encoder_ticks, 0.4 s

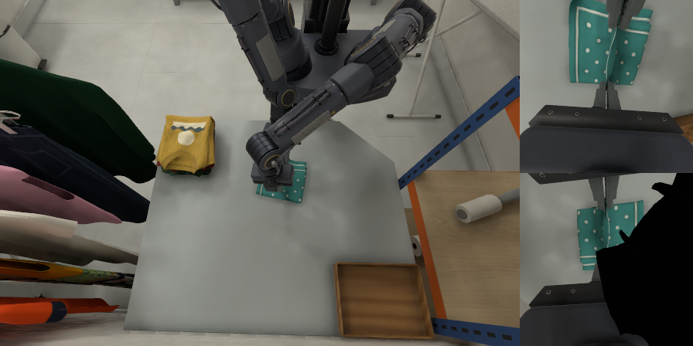R joints 1 36 5 133 53 -20 -46, 409 -153 58, 40 11 -91, -15 -97 -18, 3. L joints -36 86 16 41 -41 79 -132, 511 -175 56, 2 19 -98, 14 97 19, 2. Torso joints 535. Base. Camera 817 -208 817, -42 -3 -91, -3 100 -2
2057,2453,2102,3561,2650,1821,1528,3,1643,3022,2234,2514,1577,2949,551,2,535,0,0,2048

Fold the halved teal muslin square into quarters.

2188,2480,2156,3568,2506,1803,1589,0,1608,3097,2229,2410,1575,2984,540,5,535,0,0,2048
